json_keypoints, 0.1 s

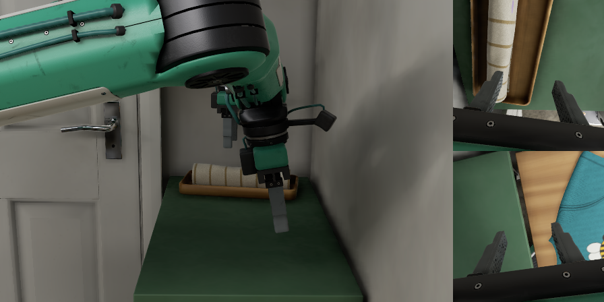R 644 -108 1005, 16 -6 -99, -34 -94 0, 60. L 757 437 1002, 1 1 -100, -48 -88 -1, 66. Base. Camera 265 -937 1332, 32 92 -24, 94 -33 1
{"right": {"points": [624.4, -101.5, 1123.4, 657.5, -70.9, 1005.3, 630.3, -145.9, 1005.1]}, "left": {"points": [756.0, 435.4, 1122.1, 736.2, 398.8, 1001.5, 777.7, 474.6, 1002.7]}, "base": [0.0, 0.0, 0.000]}

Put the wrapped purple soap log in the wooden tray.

{"right": {"points": [624.6, -101.8, 1123.2, 657.7, -71.0, 1005.1, 630.5, -145.9, 1004.8]}, "left": {"points": [752.5, 431.5, 1124.7, 732.3, 394.6, 1004.3, 773.7, 470.4, 1005.1]}, "base": [-0.1, 0.1, 0.000]}
